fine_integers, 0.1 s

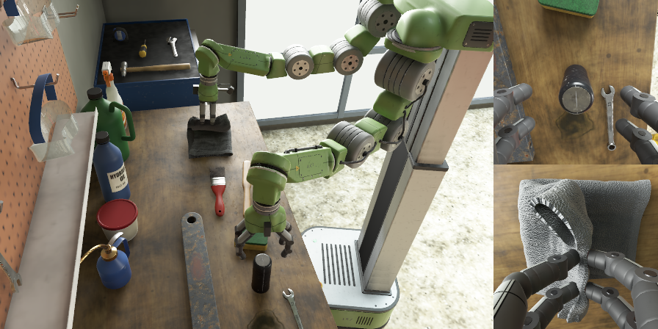R 647 -49 100, 6 6 -100, -19 98 4, 2, tips 19 -2 146, 18 16 146, -18 14 146, -18 -4 147. L 413 555 155, -1 0 -100, -99 -16 1, 84, tips 19 50 147, 18 -50 147, -18 -50 147, -18 50 147. Camera 424 1161 952, 4 -75 -66, -100 -8 3
64729,-4928,9973,-2907,30589,791,238,1862,-245,14623,1842,1593,14555,-1842,1401,14566,-1842,-355,14687,41289,55483,15498,23852,-20329,-27,8417,1862,5020,14659,1842,-4997,14688,-1842,-4996,14671,-1842,5009,14672

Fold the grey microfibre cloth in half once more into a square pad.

64198,-1865,7560,-2881,30436,655,0,1853,2653,12523,1842,-2610,11887,-1842,-2841,11765,-1842,3727,11317,41288,55488,15487,23850,-20329,-25,8442,1860,5036,14657,1842,-5032,14686,-1842,-5009,14650,-1842,5008,14661
